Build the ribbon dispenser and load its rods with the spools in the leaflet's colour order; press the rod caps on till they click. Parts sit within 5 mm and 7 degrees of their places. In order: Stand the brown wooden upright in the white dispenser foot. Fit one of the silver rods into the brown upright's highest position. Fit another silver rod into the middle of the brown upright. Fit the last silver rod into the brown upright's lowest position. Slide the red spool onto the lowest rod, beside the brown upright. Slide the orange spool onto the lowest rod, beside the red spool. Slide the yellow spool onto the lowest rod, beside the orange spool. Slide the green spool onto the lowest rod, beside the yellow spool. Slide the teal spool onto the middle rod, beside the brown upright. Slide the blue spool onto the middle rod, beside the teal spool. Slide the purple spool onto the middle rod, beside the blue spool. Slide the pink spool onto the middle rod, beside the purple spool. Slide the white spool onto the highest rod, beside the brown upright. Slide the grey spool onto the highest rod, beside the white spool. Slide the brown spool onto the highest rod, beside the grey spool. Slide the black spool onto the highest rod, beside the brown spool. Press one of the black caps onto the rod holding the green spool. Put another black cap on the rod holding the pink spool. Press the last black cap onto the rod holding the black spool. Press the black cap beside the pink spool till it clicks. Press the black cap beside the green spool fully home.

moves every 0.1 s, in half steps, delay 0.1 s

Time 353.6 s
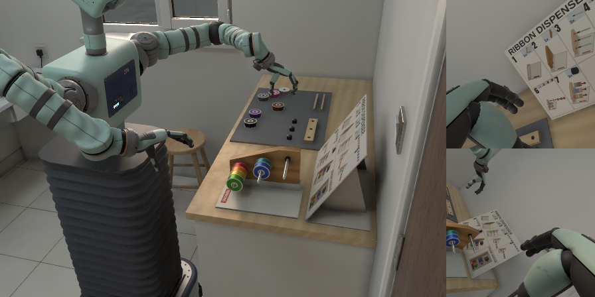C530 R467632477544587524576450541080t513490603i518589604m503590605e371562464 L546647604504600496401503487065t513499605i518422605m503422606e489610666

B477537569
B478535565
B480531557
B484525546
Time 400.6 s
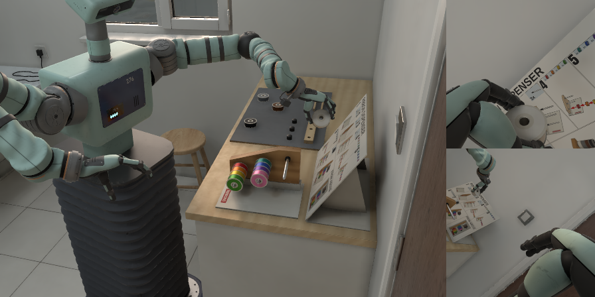C530 R444632443549587510585450519080t513490603i518589604m503590605e351562456 L569647545523597509403523497050t513487604i517423607m503426606e519608613

L496496496
hold
hold
hold
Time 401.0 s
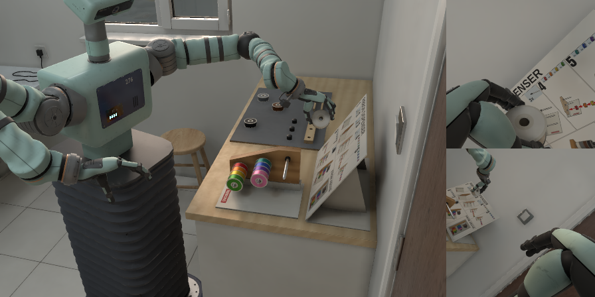C530 R444633442549586511585450518080t513490603i518589604m503590605e351562456 L569647544523597509403523497050t512488604i518424607m503426606e519608613

L484508487510502500500
L467520469520504503500
L458526455528506503500
L452530450532508503500
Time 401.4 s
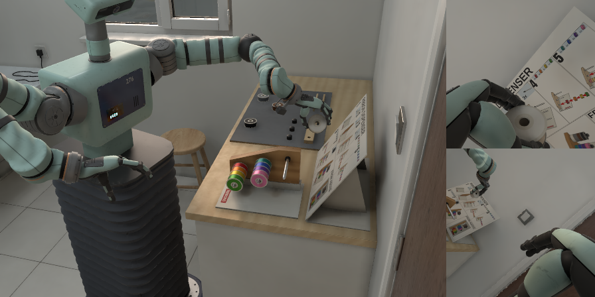C530 R444632442549587511585450518080t513490603i518589604m503590605e351562456 L566650541522596516403522500050t512488604i518424607m503426606e519609608

L450534450534508503500
L450534450532506503500
L450532452532506503500t501489498
L452532452532508503500
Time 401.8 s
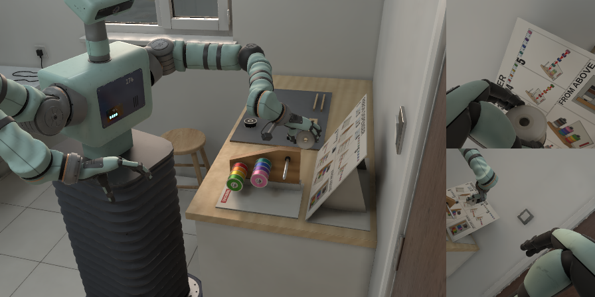C530 R444632442549587511585450518080t513490603i518589604m503590605e351562456 L554658529521589541402518512050t512488604i518424607m503426606e519612591

L452534452534508505500
L450534452532508505500
L450534452532508503500
L452534454532506503500
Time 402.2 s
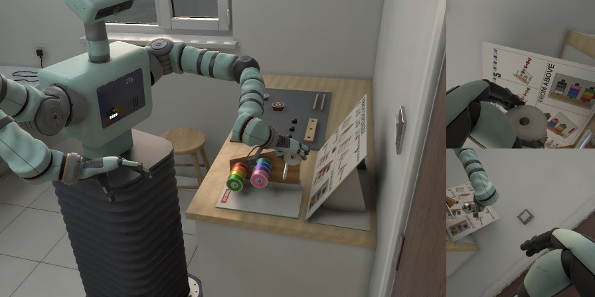C530 R444632442549587511585450518080t513490603i518589604m503590605e351562456 L545665520521578559403511520050t513487604i518424607m503426606e513616572

L457528463526506503500
L467520473518506503500
L482510487510504500500
hold
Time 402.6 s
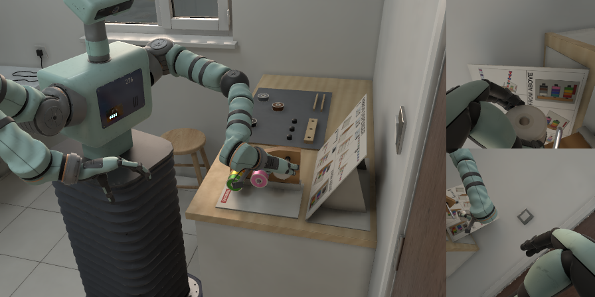C530 R444633442549587511585450518080t513490603i518589604m503590605e351562456 L535672511522564573404504526050t513487604i518424607m503426606e504621557

hold
hold
L498496502
hold
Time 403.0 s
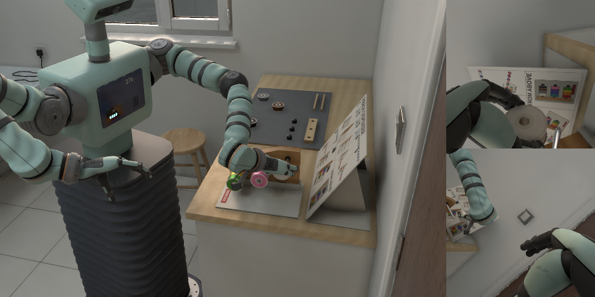C530 R444632442549587511585450518080t513490603i518589604m503590605e351562456 L535672511523564574404504527050t513487604i518424607m503426606e503622556

L500512504500498500500
L504540504502496500500
L506558508506496498500
L506560514506496498500
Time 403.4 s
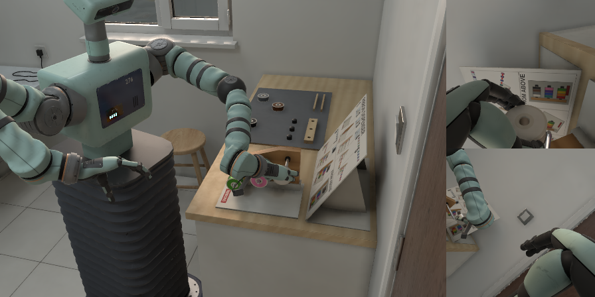C530 R444632442549587511585450518080t513490603i518589604m503590605e351562456 L536678511521562575403503524050t513487604i518424607m503426606e502625555

L507544522
L507518532
L507500538500500500500
L509494542
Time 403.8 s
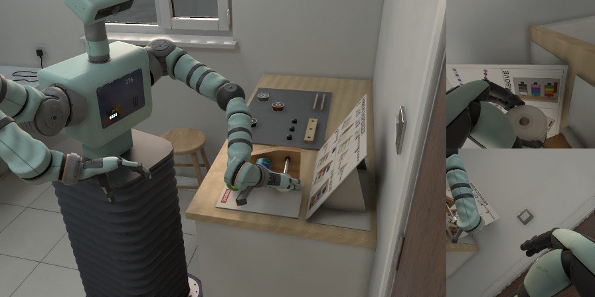C530 R444632442549586511585450518080t513490603i518589604m503590605e351562456 L538686516521561577403504523050t513487604i518424607m503426606e501631556

L510494550
L514494567
L517492577
L517492579
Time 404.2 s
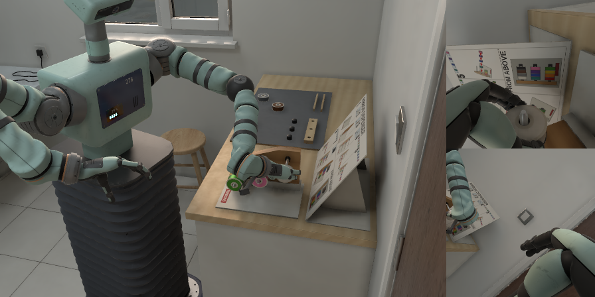C530 R444632442549586511585450518080t513490603i518589604m503590605e351562456 L540686528521561577403504524050t513487604i518424607m503426606e508629566

L516494569
L512494550
L505496530
hold
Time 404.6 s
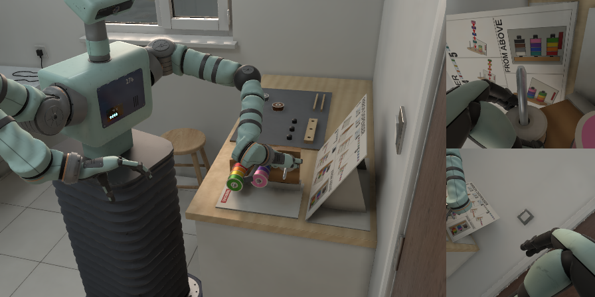C530 R444632442549586511585450518080t513490603i518589604m503590605e351562456 L543685540521561577403504523050t513487604i518424607m503426606e515625579

hold
L500496502
hold
Lt499492499i499501500m501508499
Lt500497500i499500500m500503500
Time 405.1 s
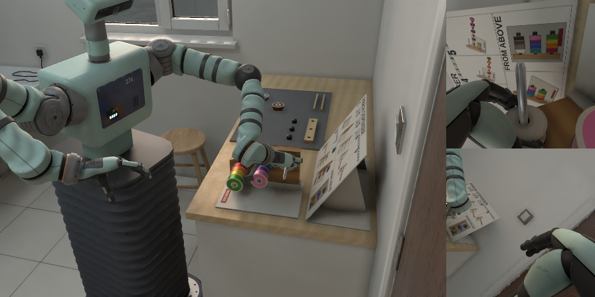C530 R444633442549586511585450518080t513490603i518589604m503590605e351562456 L544685541520560577403503523050t513487604i518424607m504426606e515625580

Lt500501500i500499500m500499500
Lt500501500i501498500m500499500
Lt500502500i501498500m500498500
Lt500502500i500497500m500498500
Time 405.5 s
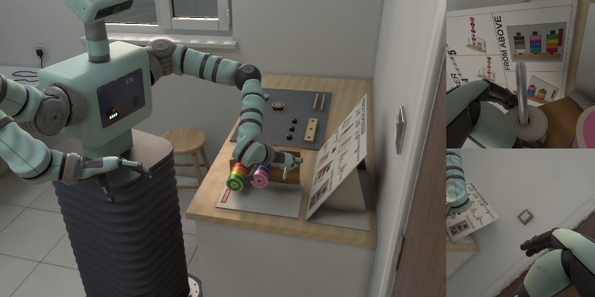C530 R444632442549587511585450518080t513490603i518589604m503590605e351562456 L544685541520560577403503523054t513489604i518422607m504424606e515625580

Lt500503500m500496500
Lt500505500i500498500m500498500
Lt500508500i500498499
Lt500507500
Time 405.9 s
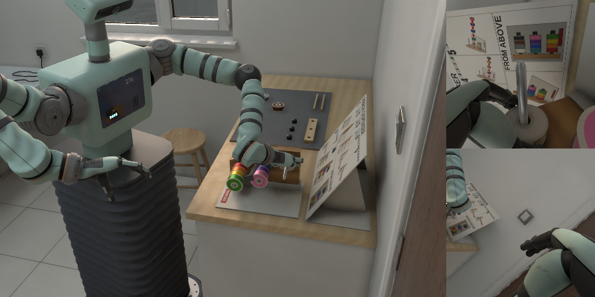C530 R444632442549587511585450518080t513490603i518589604m503590605e351562456 L544685541520560577403503523060t513493604i518419607m504421606e515625580

L498496500
L495482484i500499498
L489464466
L489450462498500500500e493458464
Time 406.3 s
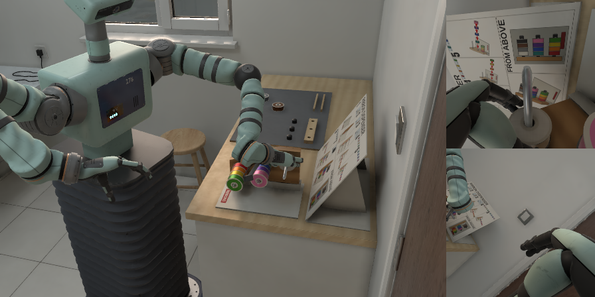C530 R444632442549587511585450518080t513490603i518589604m503590605e351562456 L543682539520560577403503523065t513499604i518420607m504421606e515624579

L495444470494498500500i500501499e495450472
L512450494484496497500i500502500
L529460521474494497500
L539468537468492499500
